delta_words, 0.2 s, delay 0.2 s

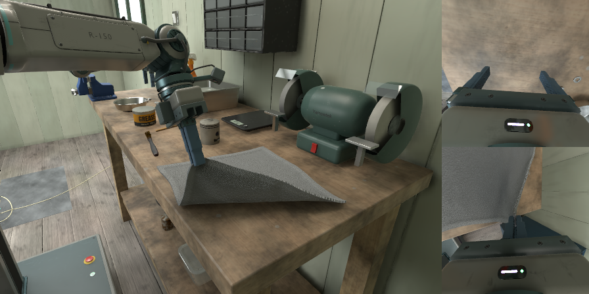R -46 214 437, 27 89 -36, 43 -45 -78, 4. L -407 260 1510, 0 100 0, 53 0 -85, 110. Camera 327, 0 40 92, 100 1 0

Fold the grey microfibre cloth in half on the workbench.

R left 46 down 7 away 63 tipnear 7 ccw 17 tipright 4 open 1 L right 0 tipaway 0
